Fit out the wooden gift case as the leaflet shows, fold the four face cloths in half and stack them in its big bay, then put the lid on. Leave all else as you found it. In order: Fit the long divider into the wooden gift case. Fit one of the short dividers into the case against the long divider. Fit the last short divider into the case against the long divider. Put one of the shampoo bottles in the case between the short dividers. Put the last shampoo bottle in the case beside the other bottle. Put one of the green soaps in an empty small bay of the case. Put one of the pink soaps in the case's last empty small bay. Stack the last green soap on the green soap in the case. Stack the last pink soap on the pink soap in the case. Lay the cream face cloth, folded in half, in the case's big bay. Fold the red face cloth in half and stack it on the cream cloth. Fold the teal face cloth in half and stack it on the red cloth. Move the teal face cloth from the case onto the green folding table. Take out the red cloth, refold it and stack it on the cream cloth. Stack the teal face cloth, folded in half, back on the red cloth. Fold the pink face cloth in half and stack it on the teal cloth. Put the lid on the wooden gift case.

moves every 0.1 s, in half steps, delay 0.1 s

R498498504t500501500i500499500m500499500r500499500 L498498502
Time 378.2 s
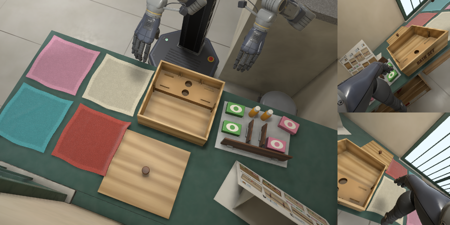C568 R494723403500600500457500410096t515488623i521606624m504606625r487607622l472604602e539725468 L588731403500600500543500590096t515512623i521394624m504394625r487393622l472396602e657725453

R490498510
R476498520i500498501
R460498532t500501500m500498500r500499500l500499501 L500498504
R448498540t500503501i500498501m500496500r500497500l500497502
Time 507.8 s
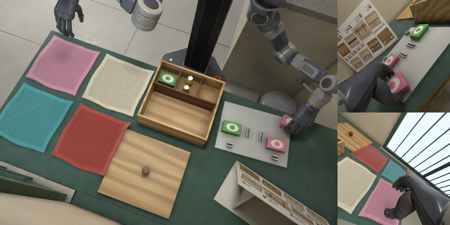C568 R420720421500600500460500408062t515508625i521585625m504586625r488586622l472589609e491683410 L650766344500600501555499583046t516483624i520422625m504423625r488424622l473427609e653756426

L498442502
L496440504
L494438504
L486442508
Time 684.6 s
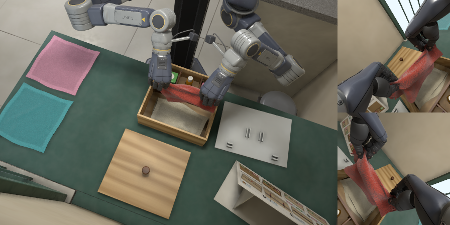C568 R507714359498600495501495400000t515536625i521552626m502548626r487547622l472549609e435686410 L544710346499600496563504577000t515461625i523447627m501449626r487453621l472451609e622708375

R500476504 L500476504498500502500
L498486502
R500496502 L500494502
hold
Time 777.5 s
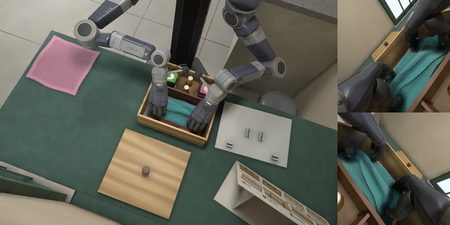C568 R507769359498600495501495400057t515511624i521582626m504583625r487582622l472585609e433721414 L544769345498600495563505577054t515488624i521419625m504418625r487418622l473419609e628748400

R502500504m500502500l500501500 L499500506m500497500
R502500504t499497500i500503500m500503500r500502500l500501500 L499500506t500505500i500494500m500495500r501498500l500496500
R502500504 L501500506
R502500504i500503501m500503501r500502500l500502500 L501500506t500502500i500495500m501496500r500496500l500497500
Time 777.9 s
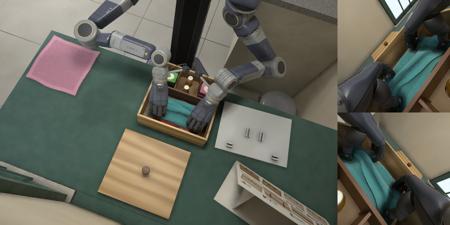C568 R508769360498600495501495400062t515508625i521585625m504585625r487584622l472586609e433721414 L544769346498600495563505577063t515493624i521414625m504414625r488416621l473415609e628748400

R500500504r500501500 L499500506t500499500m501497500r500499500l500498500
R500500504t500502500i500498500m500499500r500495500l500495500 L499500506t501500500i500496500m501496500r500498500
R500500504t501508500i500494500m500497500 L501500506r500499500l500498500
R502500504t501513499i500492499m500495499 L501500506t500503500i500496500m500496500r500497500
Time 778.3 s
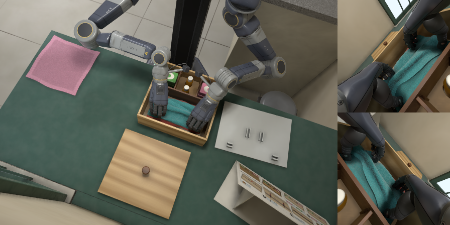C568 R508769360498600495501495400061t515509625i521584626m504586625r487581622l472582610e433721414 L545769347498600495563505577067t515493624i521411625m504410625r488413621l473412609e628748401

R501500506t501510499 L501500506
Ri500495499m500495499r500496500l500497500 L499498506t500502500i501498500m500498501l500498499
Rt500502500i500496500m500495500r500494500l500494500 Lm500500501
Rr500494500 Li501501500m500501501
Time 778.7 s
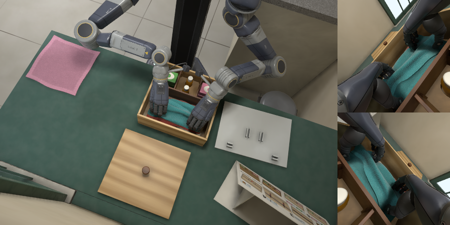C568 R508769361498600495501495400046t516518624i521578625m504580625r487577622l472579609e433721414 L545769348498600495563505577072t515495624i521408625m504408626r488411621l473410609e628748402

Rt499500500r500495500l500496500 L500500502m500502500l500500501
Ri500498500m500498500l500497500 Li500502500l500502501
Rm500498500r500497500 Lm500502500l500500501
Rt500499500 Li500502501m500502500l500499500
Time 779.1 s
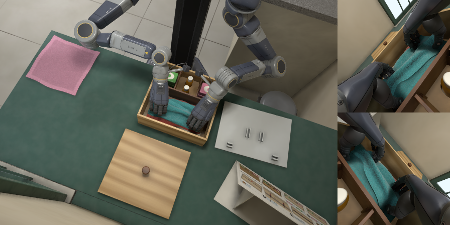C568 R508769361498600495501495400044t515518624i521577625m504578625r488572622l472574609e433721414 L545769348498600495563505577070t515495624i521410625m504409626r488411621l473411609e628748402

R498496502504498498500i500499500r500501500l500501500 L498496502504500498500m500502500
R498490502510498497500t500498500i500501500m500500501r500505500l500505500 L498490502508500497500t500497500i500505500m500504499r500503500l500502500
R498484500513500495500t500498500i500502500m500501500r500507500l500507500 L498486500506500497500t500493501i500503500m500501500r500504500l500504501
R498482500510500497500 L496484498504500498500t501480499i500508500m500504500r500504500e499478474
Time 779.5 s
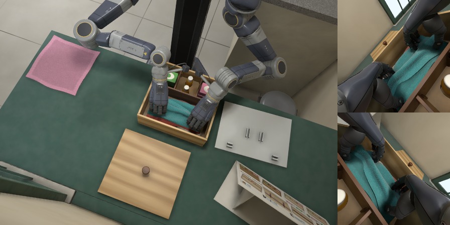C568 R508768361500600501502501400046t515516624i521577625m504578626r487576622l472578609e433720414 L545768347499600498563502577065t515493624i521413626m504413625r488413621l473412609e628746398

R498478500504500498500e498484498 L496486498t502467495i500515499m500508499r500504500l500503500e498482480
R498474500e496482498 L496488498t500501500i500501500m500503500l500503500
R496468498498500500500e494482499 L496490500500500500500t499509501i500501500m500505500r500505500l500504500
R494468495496500502500 L494494499t499507502i500501500m500500501r500506500l499503500
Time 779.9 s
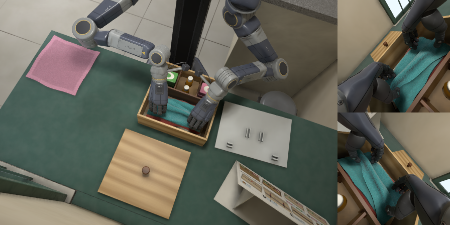C568 R508762360501600502502502400047t515516624i521578625m504578625r487578622l472580609e432716413 L544765347500600500563500577047t516480624i521419626m504417625r488417621l473416609e628744395

R492466495496500502500 L494498499t499498500m500502500l499504500
R493462493496500502500 L496500498t500497500m500504500l500502500
R489462493 L498498498i500504500m500505500r500505500l500504500
R489460493 L498498498t500497500i500505500m500509500l500504500
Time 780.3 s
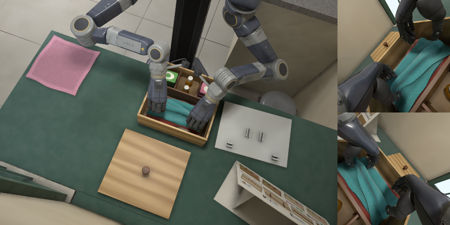C568 R506755358500600500502500400047t515516624i521578625m504578625r487578622l472580609e432713413 L543765346500600500563500577041t515479624i521424625m504422625r488423622l472420609e627743394

R487460493 L498498498i500505500m500505500r500505500l500504500
R485462492e492474503 L496498496t500496500i500505500m500505500r500505500l500504500
R483464494 L497498494502500498500t500496500i500505500m500505500r500505500l500504500
R483466494 L497500494504500498500t500496500i500505500m500505500r500505500l500508500
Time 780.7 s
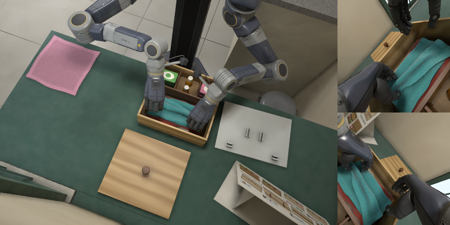C568 R503747356500600500502500400047t515516624i521578625m504578625r487578622l472580609e430708413 L543765345500600501563499577030t515475624i521431625m504429625r488430622l472425609e626743393

R483470494 L495500491504500498500t500496500i500505500m500505500r500505500l500504500
R483474494 L495500491504500498500t500496500m500505500r500505500l500505500
R486480497 L497502492504500498500t500493498i500504499m500502499r500506500l500507500
R488484499 L497506494504500498500t500498500i500501500m500503500r500502500l500503500
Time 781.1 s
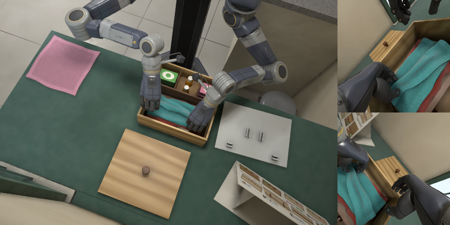C568 R499741354500600500502500400047t515516624i521578625m504578625r487578622l472580609e429706415 L542766342501600504563496577020t515470624i521436625m504435625r488436622l472433610e625742390

R490488501 L496508496t500496499i500503500m500501500r500505500l500506500
R492492499 L498510496502500498500t500493498i500505499m500502499
L498510500t501489497i500507498m500503499r500504500l500505500
L500508502t500494499i500504499r500503500
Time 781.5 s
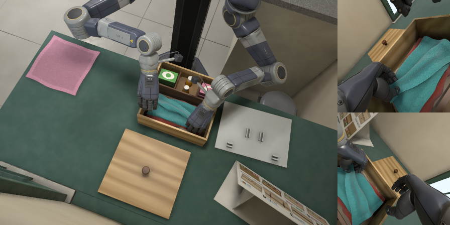C568 R498739354500600500502500400047t515516624i521578625m504578625r487578622l472580609e428705415 L541768341503600506563494577009t516464622i521441624m504437624r488441622l472438610e624742389

L500508502t500499500i499500500m500501500
L500506502t500502501i500499501l500502500
Lt499502501r500501500
Lt499503501i500499501m500500501
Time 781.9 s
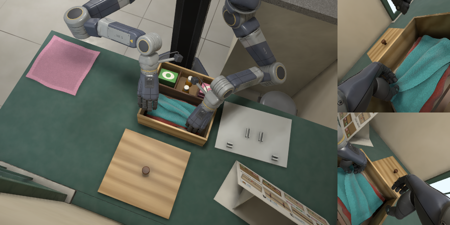C568 R498739354500600500502500400047t515516624i521578625m504578625r487578622l472580609e428705415 L541769341502600506563494577010t516464623i521441625m504438625r488444622l472442610e624742390

R500498502 Lr500502500l500501500
L502502502m500501501l500501500
hold
Ll500501500
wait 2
Lr500501500
Lt499502501
hold
Ll500501500
Li501500500m500501500
L502502502498500502500
L502504502492500503500t500502500i500499500m500499500r500497500l500497500
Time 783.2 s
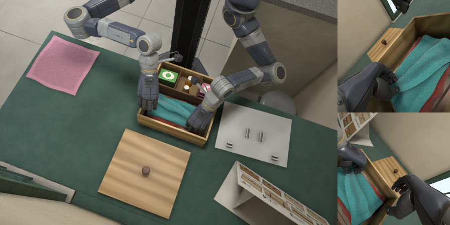C568 R498739354500600500502500400047t515516624i521578625m504578625r487578622l472580609e428705415 L541769341502600505563495577010t515465624i521441625m504440625r488445622l473444610e624743390

R502500502 L502504504485500504500t500503500i500497500r500493500l500494500
L501504506481500508500m500498500r500493500
L501502506481500508500t499506501i500493501m500495501r500491500l500493500
L501502506485500504500t499507501i500493501l500494500e509514529
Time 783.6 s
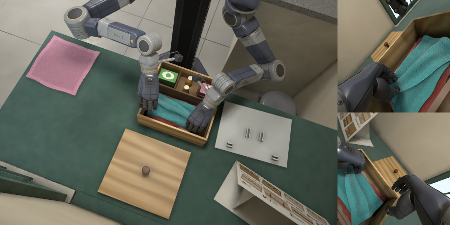C568 R498739354500600500502500400047t515516624i521578625m504578625r487578622l472580609e428705415 L542769342497600493563507577013t516467624i521439625m504438625r488438621l473437610e626748397

L501504506492500503500t499510501i500491500m500492500r500494500l500493500
L501504506t499510501i500492500
L501502506t499512501i500490500m500492500r500496500l500495500
L503502506t499511500m500494500
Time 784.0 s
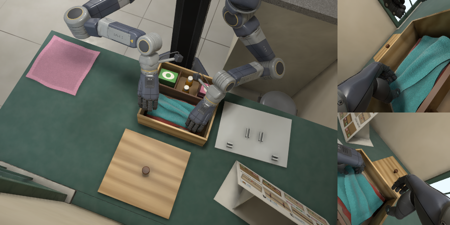C568 R498739354500600500502500400047t515516624i521578625m504578625r487578622l472580609e428705415 L542769342496599489563511577030t515475624i521430625m504431625r488432621l473430610e627749400

L503502506t500511500i500491500m500492500r500495500l500495500
L501502508
L501502508t501509500i500492500m500493500r500495500l500495500
L501500508
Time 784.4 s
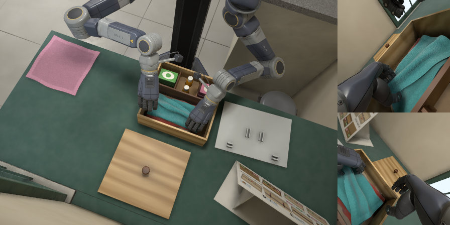C568 R498739354500600500502500400047t515516624i521578625m504578625r487578622l472580609e428705415 L542770343496599489563511577046t514484624i521423625m504423625r488427621l473425610e627749401

Lt501501500r499500500l500500499
Lt501491499i500504500m500502500r500502500l500502500
Lt502479497i500510499m500506499
Lt503470493i500516498m500509499
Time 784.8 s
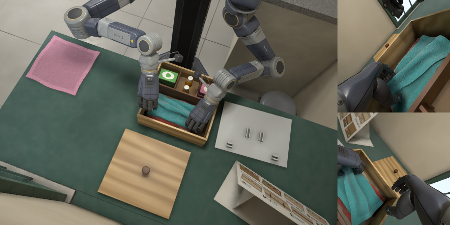C568 R498739354500600500502500400047t515516624i521578625m504578625r487578622l472580609e428705415 L542770344496599489563511577039t515478623i521424625m504423625r488427621l473425609e627749401

Lt502474493i500514498m500508499r500501500l500501500
L500500502t501489497i500508499m500506499r500504500l500504500
R500498502 Lt499502502i500503500m500504500r500506500l500506500
Lt499508504i500500501r500506500l500506500
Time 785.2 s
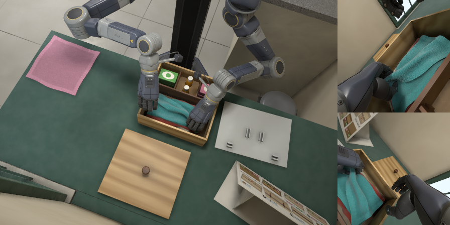C568 R498739354500600500502500400047t515516624i521578625m504578625r487578622l472580609e428705415 L542770344496599489563511577009t517457619i521435624m504431624r488430622l473428610e627749401

Lm500502501r500505500l500505500
Lt499506503i500499501r500504500
Lr500503500l499503500
Lt499504501m500502500r500503500
